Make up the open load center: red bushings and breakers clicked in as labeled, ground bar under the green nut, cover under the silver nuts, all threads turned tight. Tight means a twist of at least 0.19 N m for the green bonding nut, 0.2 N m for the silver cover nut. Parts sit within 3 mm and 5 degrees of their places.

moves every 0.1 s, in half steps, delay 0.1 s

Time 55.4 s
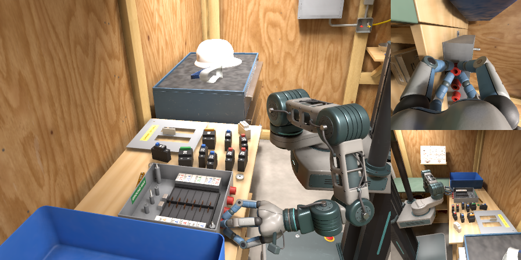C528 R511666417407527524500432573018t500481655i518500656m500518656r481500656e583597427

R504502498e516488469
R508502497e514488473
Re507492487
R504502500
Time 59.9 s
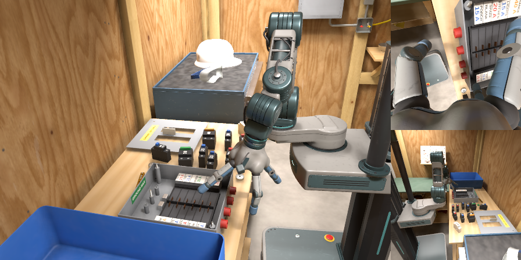C528 R522649435480598505469489595134t500422660i623500639m500575661r377500639e559549486

R509502570495520490500t500504498m500499497
R509502570495518490500t500510499m500493498
R509502570495518492500t500510500m500491499
R511502569495520492500t500506500i499500501m500491500r502500502
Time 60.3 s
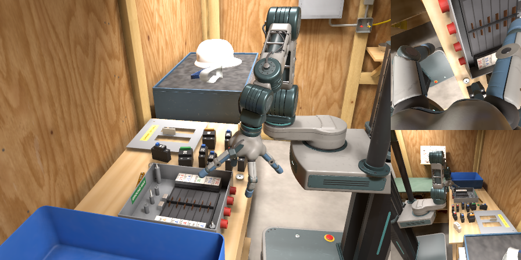C528 R524649450486599503483494598122t500430658i625500638m500571658r376500638e562547500

R509500570495520490500t500504500m500497500r500500501
R507500570497520490500t500510500m500490500
R509502570497518492500t500506500m500491500r501500500
R511502567497518492500t500514499i496500503m500477498r504500503
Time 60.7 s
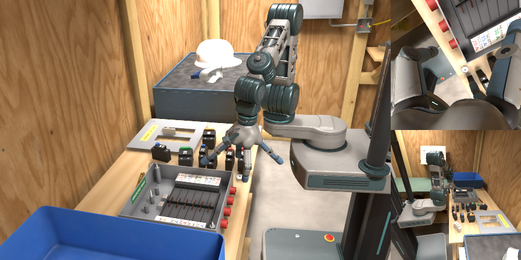C528 R526649465492600502498498600104t500439658i624500639m500563658r376500638e566546513

R511502569497520492500t500505500i500500499m500493500r499500499e517498549
R509502570497520490500t500509500i501500499m500492500e517496547
R509502572497520490500m500496500e523498542
R509502568497518492500t500510500m500490500e527500538
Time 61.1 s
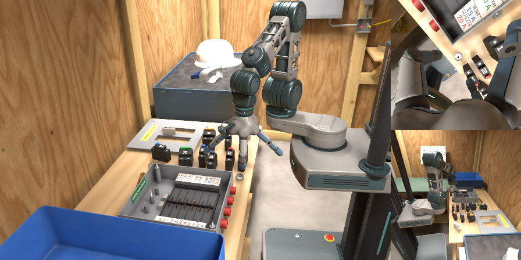C528 R529650480499600500512500599082t500448658i623500639m500550657r376500638e571546524

R509502568499518492500t500506499i499500501m500491499r502500501e526500534
R509500570499520490500t500514497i494500505m500480495r506500505e524500530
R508500562499518492500t500505500i501500500m500496500r500500501
R507502548500514494500t500503501m500498501r498500499
